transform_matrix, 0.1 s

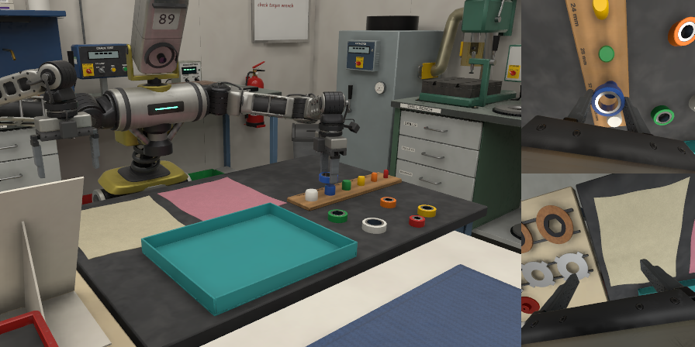R 309 -348 166, 0 0 -100, 0 100 0, 110. L 503 301 67, 0 0 -100, 94 -34 0, 52. Base. Camera 1395 -621 473, -76 58 -30, 61 80 0
right matrix: -1.000 -0.001 0.000 0.309 -0.001 1.000 -0.001 -0.348 0.000 -0.001 -1.000 0.166; gripper: 0.110
left matrix: 0.342 0.940 -0.004 0.503 0.940 -0.343 -0.004 0.301 -0.005 -0.003 -1.000 0.067; gripper: 0.052
base: 0.000 0.000 0.000

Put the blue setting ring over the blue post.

left matrix: 0.342 0.940 0.000 0.506 0.940 -0.342 -0.001 0.303 -0.001 0.000 -1.000 0.067; gripper: 0.042
